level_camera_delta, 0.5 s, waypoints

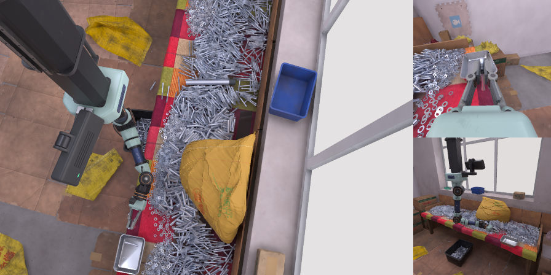R -357 1731 -35, -29 6 -96, -95 8 29, 7. Base. Camera 1835, 0 97 22, 100 0 0

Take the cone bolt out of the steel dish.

R504524508494491511493 B500500500
